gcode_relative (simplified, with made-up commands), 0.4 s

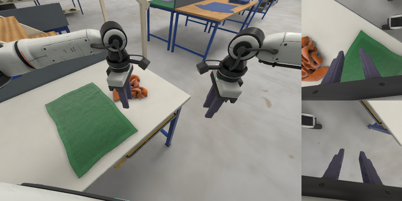R 470 -169 971, -1 0 -100, 100 0 -1, 40. L 468 160 970, 0 0 -100, -100 -1 0, 40. Base. Head 9 49. Camera 148 12 1360, 65 10 -75, 15 -99 0

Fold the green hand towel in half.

M100 (base) 27.6 3.1 14.5
